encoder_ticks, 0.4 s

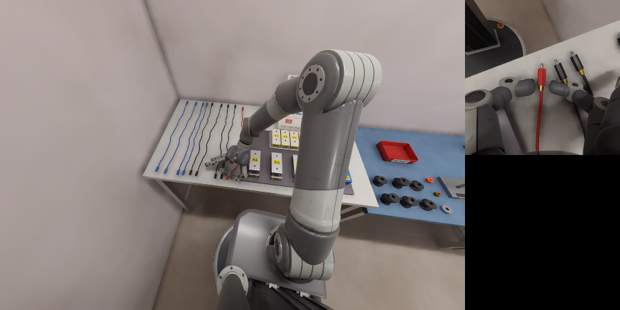R joints -9 33 18 120 6 61 -79, 333 263 828, -51 27 -82, 36 93 8, 18, tips 0 -22 158, 30 122 160, 0 19 160, -30 125 156. Torso joints 691. Base. Head 13 57. Camera 8 172 1547, 53 12 -84, 22 -98 0
1948,2427,2255,3418,2121,2738,1155,18,0,-22,158,30,122,160,0,19,160,-30,125,156,691,0,0,2048,2191,2698

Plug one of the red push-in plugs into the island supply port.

1947,2429,2254,3416,2120,2739,1156,7,0,-18,158,30,125,157,0,13,160,-30,124,158,691,0,0,2048,2191,2698
